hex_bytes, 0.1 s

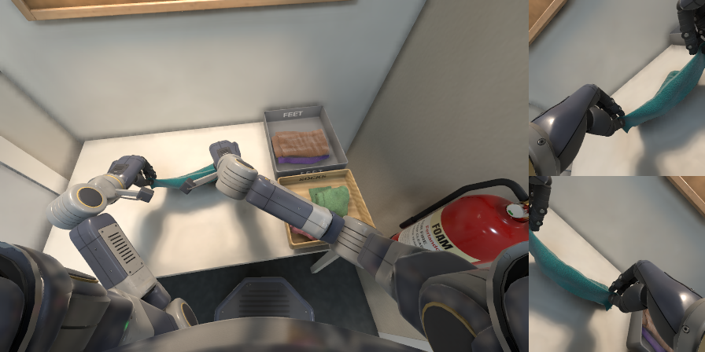R -129 536 372, -10 96 25, -34 -27 90, 0, tips 16 37 125, 23 52 126, 4 51 126, -13 47 122, -28 49 109. L -333 535 327, -1 96 27, 2 27 -96, 0, tips 15 -37 125, 22 -52 126, 4 -50 126, -13 -47 122, -28 -49 109. Base. Head 0 58. Camera 1508, 0 85 53, 100 0 0

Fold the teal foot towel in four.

7FD8807857B280A7F7FFF8008008008008008008008008008008008008008008007F379377F8497FA7E1FFF800800800800800800800800800800800800800800800800800800800800
